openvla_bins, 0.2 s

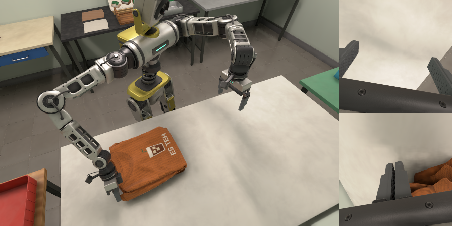R -230 382 809, 23 92 33, -33 -24 91, 3. L 258 -60 758, 7 64 77, -53 -63 57, 110. Base. Camera 912, -4 -63 -78

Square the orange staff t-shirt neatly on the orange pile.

126 125 129 120 130 127 0 128 128 128 128 128 128 255 128 128 128
